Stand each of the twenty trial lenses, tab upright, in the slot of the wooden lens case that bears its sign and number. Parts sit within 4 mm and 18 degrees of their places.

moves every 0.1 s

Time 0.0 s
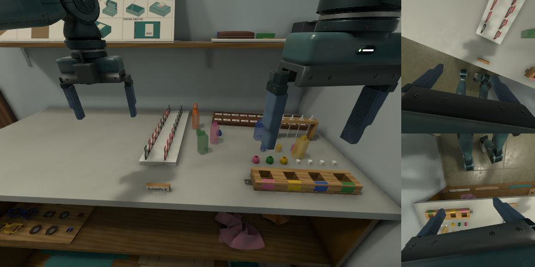C529 R538533302500600499401500488110e607495275 L445542345500600501599500512110e409501280 E494530

hold
B501499503
B503498511
B507496523
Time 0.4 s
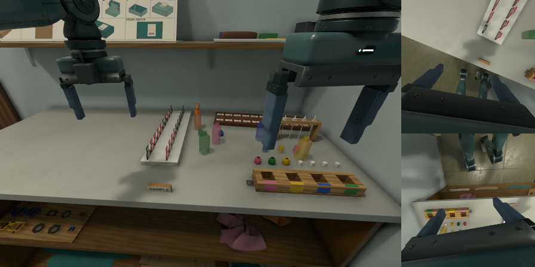C529 R538533302500600499401499488110e607495274 L445542345500600501599500512110e409501281 E494530

B510494536
B514492547
B517491556
B519490564
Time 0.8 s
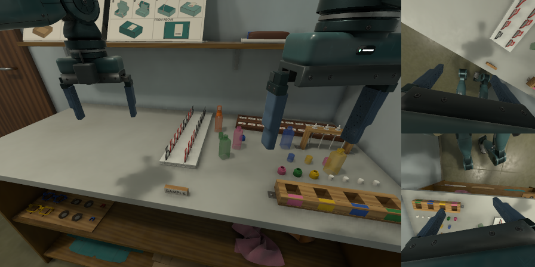C529 R538533302500600499401500488110e607495275 L445542345500600501599500512110e409501280 E494530

B521489570
B522488576
B523487579
B524487581
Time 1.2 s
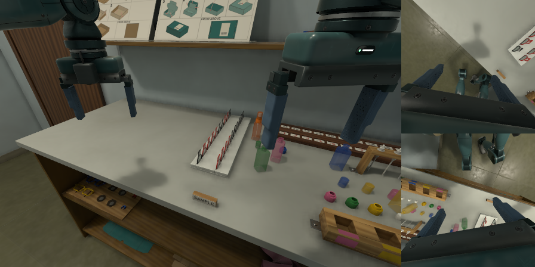C529 R538533302500600499401500488110e608495270 L445542345500600501599500512110e410501282 E494530

B524488580
B523488578
B522489573
B520489568
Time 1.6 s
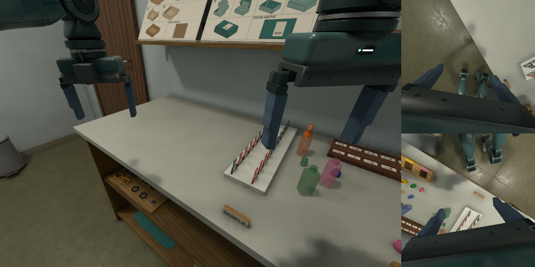C529 R538533302500600499401500488110e608495271 L445542345500600501599500512110e410501281 E494530

B518490560
B515491551
B512493541
B509495531
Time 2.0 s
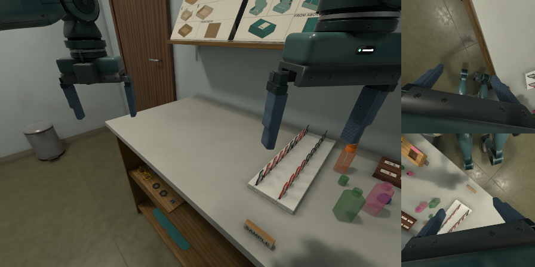C529 R538533302500600499401500488110e607495273 L445542345500600501599500512110e410501281 E494530

B506497519
hold
hold
hold
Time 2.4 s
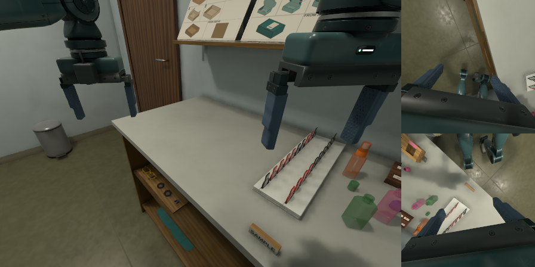C529 R538533302500600499401500488110e607495275 L445542345500600501599500512110e409501280 E494530

hold
hold
hold
R500501501500501501500
R499503503500504502500
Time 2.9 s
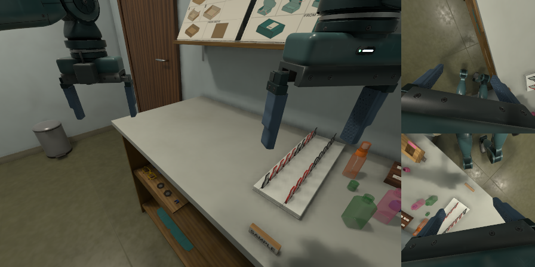C529 R538533302499600499401499489110e607495275 L445542345500600501599500512110e409501280 E494530

R498506505500508504500e505509506
R497509507500511506500e508516510
R496512510500515508500e510520511
R496514512499520510500e512524510
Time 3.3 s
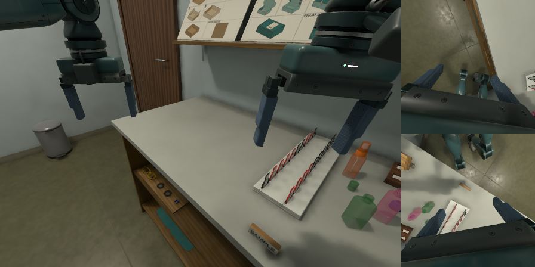C529 R537538306489599500401489508110e610501278 L445542345500600501599500512110e409501280 E494530

R496515514499524512500e515528509
R497516516498528514500e516532507
R498517517496532515500e517534504
R500518519494535516500e518537501
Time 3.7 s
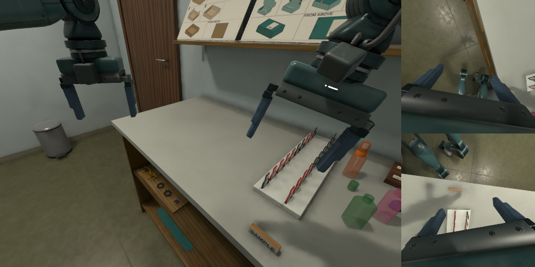C529 R536545312470595504418472550110e617514281 L445542345500600501599500512110e409501280 E494530

R502518520493537517500e518538497
R505517520492539517500e518538493
R509516519491541517500e518534486
R513516519490541517500e517533482
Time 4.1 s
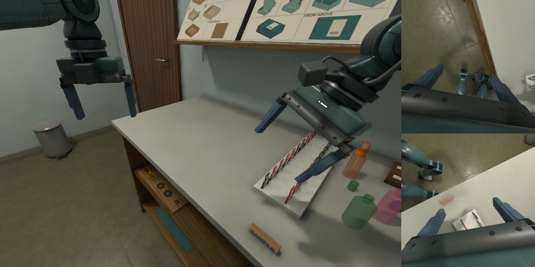C529 R539552321453587515467467588110e624529278 L445542345500600501599500512110e409501280 E494530

R516516519490541517500e515529479
R519515518490540516500e514524476
R520513515490537515500e512518475
R521512513491534513500e511514475
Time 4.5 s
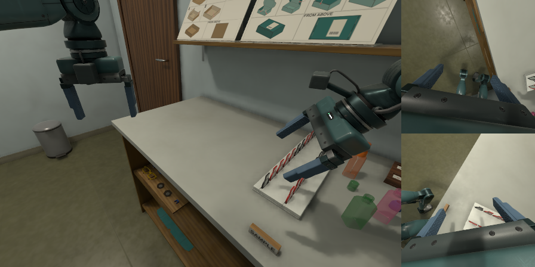C529 R547558328447579531526480594110e631540268 L445542345500600501599500512110e409501280 E494530

R522510511492532512500e509509476
R521508509493528511500e508506477
R518507507495524509500e505504480
R515506505496519507500
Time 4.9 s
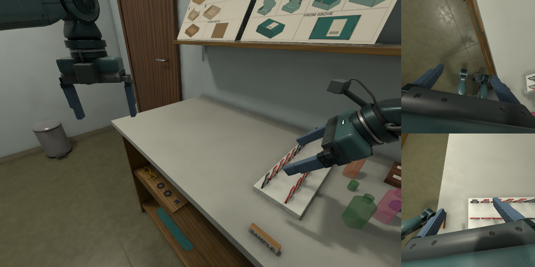C529 R554561331450575543560494580110e634543259 L445542345500600501599500512110e409501280 E494530

R512505503497514505500
R509503503498510504500
R505501502499506502500
hold
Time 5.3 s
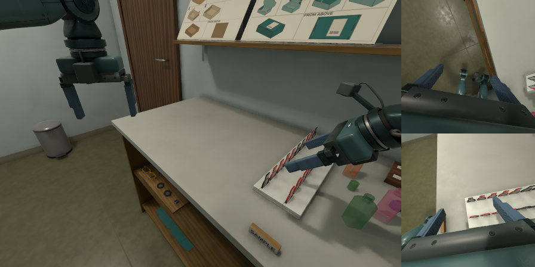C529 R558562333453574548572500569110e635543255 L445542345500600501599500512110e409501280 E494530

hold
E497500
E481500
E453499
E418499
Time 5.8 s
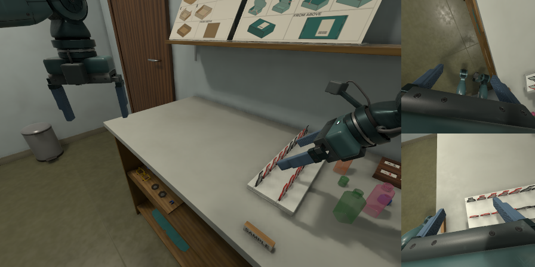C529 R551562336450574545567500574110e633543263 L437542341500600501598500519110e406501274 E490530

E387498
E365498
E356498
E361498
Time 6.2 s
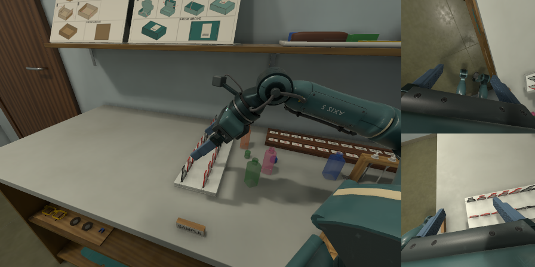C529 R501562347436574520529500596110e605543315 L395542303499600501581500558110e396501229 E465529

E379499
E410499
E446500
hold
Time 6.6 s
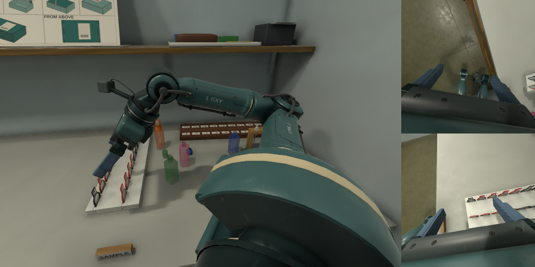C529 R442562331435574486478500598110e549543355 L372542241499600500542500591110e409501176 E435529

hold
hold
hold
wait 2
R500499500500500500460
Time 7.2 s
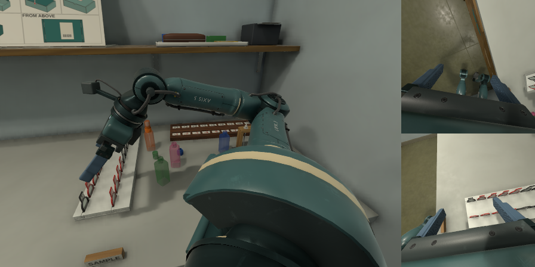C529 R439562329435574483475500597110e545543357 L372542236499600500539500592110e411501173 E433529

R500498500500500500460
R501500500500500500460
R501504500500500500460
R501510500500500500460
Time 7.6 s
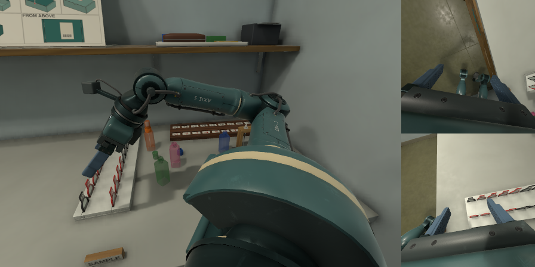C529 R439563329435574483475500597081e545543356 L372542236499600500539500592110e411501173 E433529

R501515501500501500460
R502517501500501500460
R502517501
R502517501
